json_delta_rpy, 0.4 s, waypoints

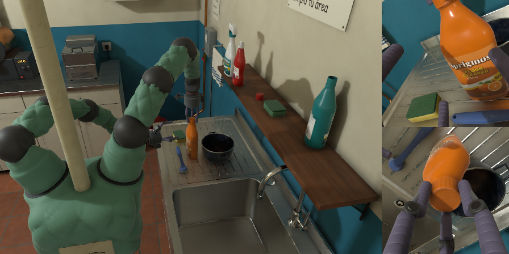R 512 -487 1143, 0 0 -100, 98 -19 0, 38. L 522 -391 1066, 25 -97 0, -97 -25 0, 102. Camera -785 -225 1970, 82 -16 -55, -19 -98 0

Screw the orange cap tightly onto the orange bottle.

{"right": {"position": {"x": 6.4, "y": 1.1, "z": 41.2}, "rotation": {"roll": -0.2, "pitch": 0.2, "yaw": 13.2}, "grip": 0.20}, "left": {"position": {"x": -0.2, "y": 0.1, "z": 0.2}}}
